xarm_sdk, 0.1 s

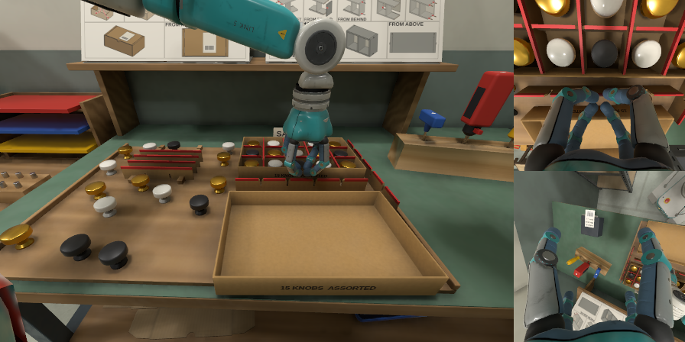R 496 -42 449, 24 -34 -91, 4 94 -34, 126, tips 0 -73 123, 72 0 123, 0 72 123, -72 0 123. L 491 200 60, 1 -1 -100, 99 -15 1, 15, tips 0 16 119, 10 0 117, 0 -12 117, -11 0 117. Base. Head 37 32. Camera 148 54 286, 68 51 -53, 60 -80 0
right.set_servo_cartesian([495.6, -42.4, 448.7, -159.3, 14.0, -177.5])
right.set_gripper_position(850)
right.move_thumb(0.0, -72.6, 123.2)
right.move_index(72.4, 0.0, 123.3)
right.move_middle(0.0, 72.4, 123.3)
right.move_ring(-72.4, 0.0, 123.3)
left.set_servo_cartesian([491.4, 199.9, 59.7, 179.6, 0.4, 81.5])
left.set_gripper_position(99)
left.move_thumb(0.0, 16.2, 119.4)
left.move_index(10.3, 0.0, 117.3)
left.move_middle(0.0, -11.9, 117.3)
left.move_ring(-11.4, 0.0, 117.3)
base.move(0.0, 0.0, 0.0)
head.move(37.0, 32.1)

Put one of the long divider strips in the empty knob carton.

right.set_servo_cartesian([495.4, -42.5, 448.7, -159.3, 14.0, -177.5])
left.set_servo_cartesian([490.4, 199.1, 59.9, 179.6, 0.4, 81.5])
left.set_gripper_position(192)
left.move_thumb(0.0, 21.3, 122.4)
left.move_index(19.6, 0.0, 122.0)
left.move_middle(0.0, -19.7, 121.7)
left.move_ring(-20.2, 0.0, 121.9)
base.move(-0.3, 0.0, 0.0)
